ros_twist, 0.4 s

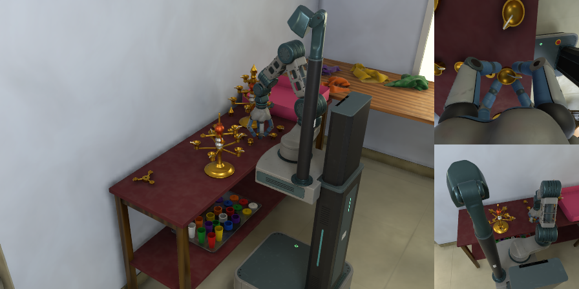R 383 -229 75, 0 0 -100, -63 77 0, 36, tips 0 -27 157, 28 0 158, 0 28 157, -27 0 158. Base. Camera -709 1617 1273, 51 -69 -51, -80 -60 0

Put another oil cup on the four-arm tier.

twist: {linear: {x: 0.175, y: 0.132, z: 0.147}, angular: {x: 0.00, y: -0.01, z: -0.88}}
gripper: {position: 0.021}
thumb: {thumb_x: 0.000, thumb_y: 0.003, thumb_z: 0.000}
index: {index_x: -0.006, index_y: 0.000, index_z: -0.002}
middle: {middle_x: 0.000, middle_y: -0.006, middle_z: -0.004}
ring: {ring_x: 0.008, ring_y: 0.000, ring_z: -0.003}
cmd_vel: {linear: {x: 0.000, y: 0.000}, angular: {z: 0.000}}
